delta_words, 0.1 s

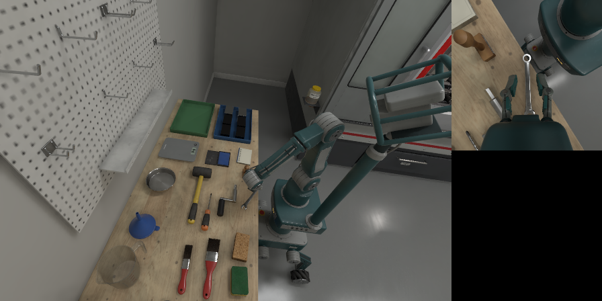R 249 877 613, 31 84 44, 81 0 -58, 32. Base. Camera 1857, 7 72 69, 99 -10 0

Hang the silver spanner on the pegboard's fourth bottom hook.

R left 1 down 4 near 4 ccw 1 tipright 1
